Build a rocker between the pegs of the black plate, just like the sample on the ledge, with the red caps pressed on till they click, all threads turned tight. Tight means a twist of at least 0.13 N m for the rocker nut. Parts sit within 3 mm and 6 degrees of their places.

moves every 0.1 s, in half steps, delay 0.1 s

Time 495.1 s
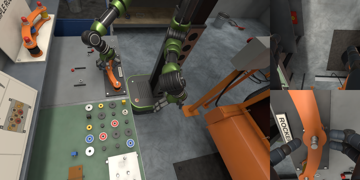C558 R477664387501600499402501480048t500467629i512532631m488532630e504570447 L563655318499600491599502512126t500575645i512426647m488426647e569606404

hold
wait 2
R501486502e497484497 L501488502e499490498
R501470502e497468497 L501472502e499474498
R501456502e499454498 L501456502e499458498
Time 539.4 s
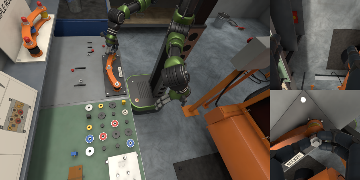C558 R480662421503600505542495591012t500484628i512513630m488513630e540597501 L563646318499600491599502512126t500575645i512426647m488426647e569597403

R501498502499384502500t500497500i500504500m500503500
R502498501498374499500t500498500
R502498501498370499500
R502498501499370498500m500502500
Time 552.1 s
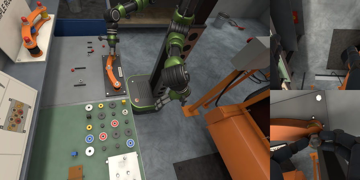C558 R480662421499600506485494599019t500481628i512516630m488517629e537596499 L563647318499600491599502512126t500575645i512426647m488426647e569597403

R502498501498370499500i500501500
R502498501499370498500t500499500i500502500m500502500
R501498502501370498500t500499501i500500501m500500501
R501498502501370498500t500502500i500498500m500498500
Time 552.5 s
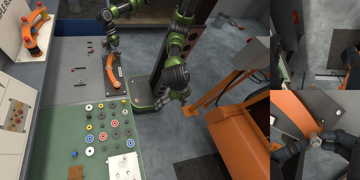C558 R480662421495600502418495556020t500481628i512518630m488518630e530594491 L563646318499600491599502512126t500575645i512426647m488426647e569597403

R501496502501392498500t500503501i500496501m500496501
R501496502501442498500t500503501i500496500m500496500
R501498502502504501500t500504501i500501500m500496500
R501500502502564501500t500501499i500499499m500499499
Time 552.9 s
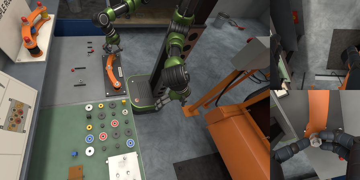C558 R480662421495600499400495504015t500483629i512515631m488515630e524591484 L563647317499600491599502512126t500575645i512426647m488426647e569597403

R501500502502604501500t500505497i500495498m500496498
R501498502500624500500t500506495i500493497m500495497
R499498502500630500500t500508495i500493497m500495497
R500498500498630501500t500508495i500493497m500495498
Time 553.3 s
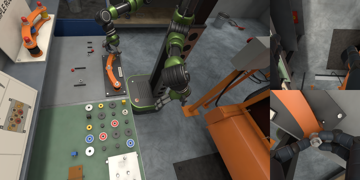C558 R480662421496600504422495562011t500485628i512514630m488512629e528593489 L563646318499600491599502512126t500575645i512426647m488426647e569597404

R499498502498630501500t500509495i500492496
R499498502498630501500
R499498504499628502500t500509495i500491496m500495498
R499498504499624504500
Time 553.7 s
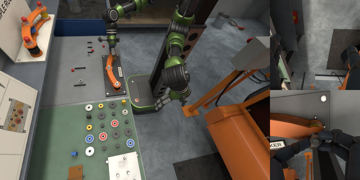C558 R480663421501600506492494600010t500485628i512514630m488511629e536596497 L563647318499600491599502512126t500575645i512426647m488426647e569597403

R499496502499606504500t500506497i500495498m500497499
R499496502497562503500t500502500i500499500m500499500
R499498502497508503500t500499500i500501500m500501500
R501498504499452502500t500498499i500502499m500503499
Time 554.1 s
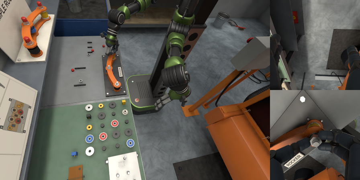C558 R480662421503600505545494589011t500484628i512514630m488511629e540597501 L563646318499600491599502512126t500575645i512426647m488426647e569597403

R501500504502410501500t500497499i500503499m500504499
R501498502500386500500m500503500
R502498501498374499500i500502500
R502498501498370499500t500499500
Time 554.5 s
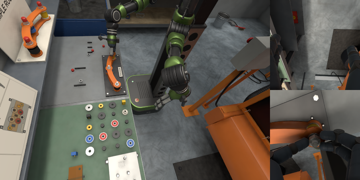C558 R480663421500600506503494600018t500481628i512517630m488515629e538596499 L563646318499600491599502512126t500575645i512426647m488426647e569597403

R502498501498370499500
R504498501499370498500
R503498503501370498500t500501502i500500501m500502502
R501498502501370498500t500500501i500499500m500501501
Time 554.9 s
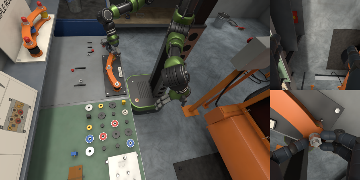C558 R480663421496600503429495570019t500480628i512518630m488515629e531594492 L563646318499600491599502512126t500575645i512426647m488426647e569597403

R501498502501378498500t500502501i500498501m500498501
R503498503501422498500t500504500i500496500m500496500
R503498503502468499500t500504500i500496500
R503498503502496501500t500501500i500499500m500499500
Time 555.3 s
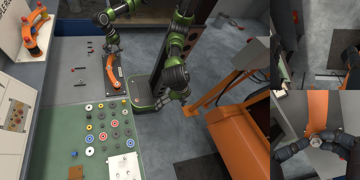C558 R480662421495600499400495506016t500482629i512516630m488514630e524591484 L563647318499600491599502512126t500575645i512426647m488426647e569597403

R501498502t500505497i500496498m500496498
Rt500509494i500493496m500492496
R501500502500502500500t500510493i500492495m500492495
Rt500509495i500491496m500492496
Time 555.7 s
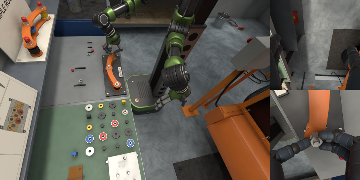C558 R480662421495600500400495504011t500485628i512514630m488512630e524591484 L563646318499600491599502512126t500575645i512426647m488426647e569597404

R501498502500508500500i500492497
R502496501500546500500t500508496m500493497
R500498500500588500500
R500498500500618500500i500492496m500494497
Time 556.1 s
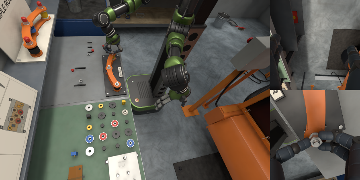C558 R480663421495600501402495521010t500485628i512514630m488512630e524591485 L563647318499600491599502512126t500575645i512426647m488426647e569597403

R500498500499628502500
R500498500499630502500t500507497i500493497
R499498502498630501500m500495498
R499498502498630501500
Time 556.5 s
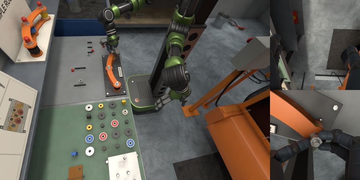C558 R480663421496600505438494578010t500485628i512514630m488511630e531595493 L563646318499600491599502512126t500575645i512426647m488426647e569597403

R499498502498628501500
R499498502498624501500t500507497i500494497m500496498
R501498504498618501500t500505497i500495497
R501498502498580501500t500502499i500498499m500498499
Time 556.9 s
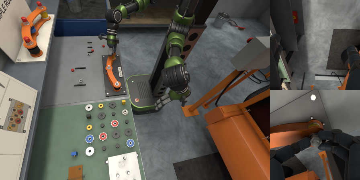C558 R480662421501600506514494599011t500485628i512514630m488511630e539596499 L563647318499600491599502512126t500575645i512426647m488426647e569597403

R501498502499532502500t500499500i500501500m500501500
R501498502500472500500t500499500i500502500m500502500
R503500503500424500500t500497500i500503500m500503500
R503500503500392500500t500497500i500504500m500504500
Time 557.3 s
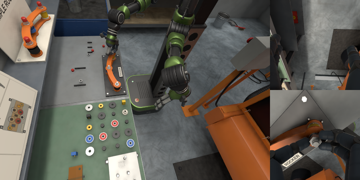C558 R480662421502600505535495594014t500483629i512515630m488513630e540597501 L563646318499600491599502512126t500575645i512426647m488426647e569597403

R503500503500378500500i500503500
R502498501498372499500t500498500
R502498501499370498500t500498500
R502498501499370498500
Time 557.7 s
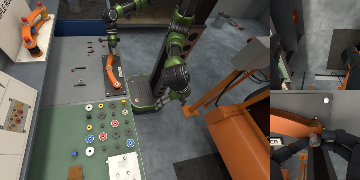C558 R480663421497600505461494592020t500480629i512519630m488516630e535596497 L563646318499600491599502512126t500575645i512426647m488426647e569597403

R501498502499370498500t500499501i500499500m500501500
R503498503501370498500m500500499
R503498503500370500500t500503499i500497499m500497499
R503498503501402498500t500508496i500494497m500493497
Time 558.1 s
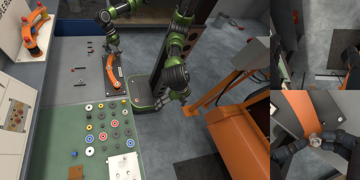C558 R480662421495600501406495535021t500479629i512518630m488517630e527593489 L563646318499600491599502512126t500575645i512426647m488426647e569597403

R503498503501452498500t500515491i500489495m500489495
R501498502502518499500t500516489i500487493m500487493
R502498501502574501500t500513491m500487493
R500498500502612501500t500512494i500488495m500487494
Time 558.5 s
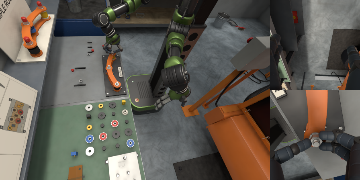C558 R480663421495600500400495508012t500485626i512515629m488513629e524591485 L563647318499600491599502512126t500575645i512426647m488426647e569597404

R501498498500626500500t500510496m500489495
R500500500498630499500t500510496i500486493m500489494
R500502500498630501500t500508497
R499502502499630502500t500507498i500487493m500491494
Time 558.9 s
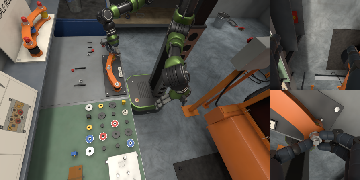C558 R480662421497600504439495579008t500488624i512515630m488511630e530594492 L563646318499600491599502512126t500575645i512426647m488426647e569597403

R499502502499630502500t500505499i500488493m500492494
R499502504499628502500i500489493m500493495
R499504504498624501500t500504499
R499504504498600501500t500502500i500494497m500497498
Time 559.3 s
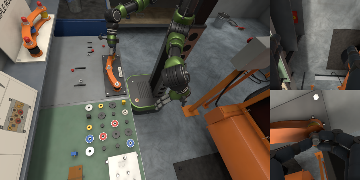C558 R480662420501600506515494599008t500487625i512515630m488510629e538596499 L563647318499600491599502512126t500575645i512426647m488426647e569597403

R499504504498554501500t500501500i500499500m500499500
R501504504499496502500t500499499i500502500m500502500
R502504507501442502500t500498500i500503500m500503500
R502504507502404501500t500497500i500503500m500504500
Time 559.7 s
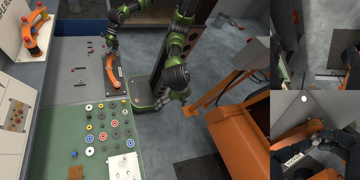C558 R480662420502600504540495592011t500486625i512516631m488511629e540597501 L563646318499600491599502512126t500575645i512426647m488426647e569597403

R503502505500382500500
R503500503500372500500
R503498503498368499500i500501500
R504498501498368499500
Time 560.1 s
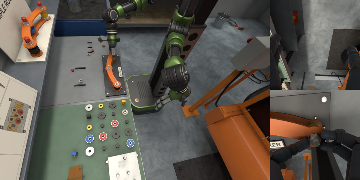C558 R480663421498600506469494595017t500482626i512518631m488515630e536596497 L563646318499600491599502512126t500575645i512426647m488426647e569597403

R501498502499370498500
R501498502501370498500t500496504m500503501
R501498502501370498500t500497503i500498499m500501500
R501498502501384498500t500502501i500495498m500496499
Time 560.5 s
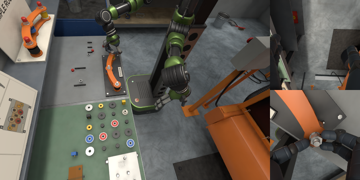C558 R480663421494600501409494542020t500481627i512519631m488516630e528593490 L563646318499600491599502512126t500575645i512426647m488426647e569597403

Rt500510495i500490496m500490496
R501498502502490499500t500516490i500487493m500486493
R503498503502554501500i500488494
R502498501502598501500t500512494i500488495m500488495
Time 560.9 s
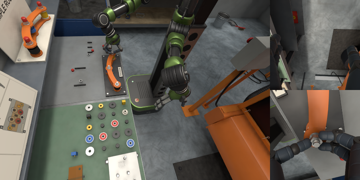C558 R480663421495600500401495509010t500486625i512514629m488511629e524591484 L563647318499600491599502512126t500575645i512426647m488426647e569597404

R502496501500622500500t500511495m500490495
R502496501500628500500t500510495i500489495
R500498500500630500500i500490495m500491495
R499498502498630501500t500508496m500492496
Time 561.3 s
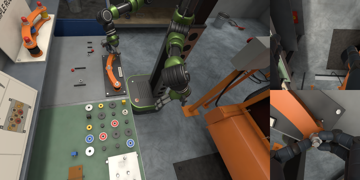C558 R480663421497600505433494574009t500486626i512514629m488510629e529594491 L563646318499600491599502512126t500575645i512426647m488426647e569597404

R499498502498630501500i500491496m500493496
R501498504499628502500t500507496i500492496m500494496
R501498504499624502500t500507497m500494497
R501498504499614504500t500505498i500494498m500496498
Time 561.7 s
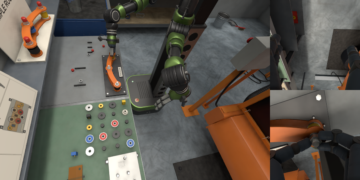C558 R480663421501600506508494600009t500485627i512514630m488510630e537596498 L563647317499600491599502512126t500575645i512426647m488426647e569597403

R501498502497572503500t500502499i500498499m500499499
R501498502498528501500t500500499i500501500m500501500
R501500504499502502500t500498500i500502500m500502500
R501500504t500497499i500503499m500503499
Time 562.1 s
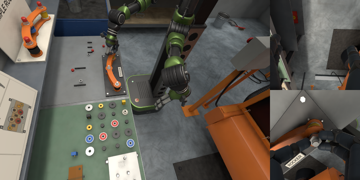C558 R480663420503600504546495589012t500484627i512515630m488511630e540597501 L563646318499600491599502512126t500575645i512426647m488426647e569597403

hold
Rt500499500i500502500
Rm500501500
R501498502500494500500i500502501m500505501
R503498503500460500500t500499502m500505501
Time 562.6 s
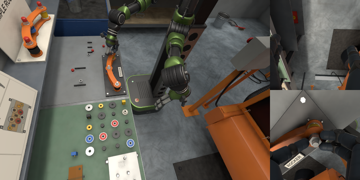C558 R480663421502600504545495589017t500481627i512517630m488514629e540597501 L563647318499600491599502512126t500575645i512426647m488426647e569597403

R503500503500422500500
R501500502500396500500
R502500501500388500500t500499501
R502500501498386499500
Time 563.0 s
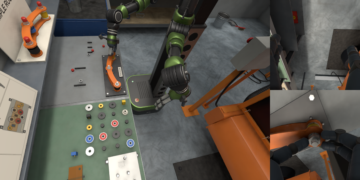C558 R480663421500600506508495600021t500481628i512519630m488518630e539596500 L563646318499600491599502512126t500575645i512426647m488426647e569597403

R502500501499384498500
R502500501501384498500t500499501
R503500503500386500500t500498501
R503500503500386500500t500501500i500498499m500499499
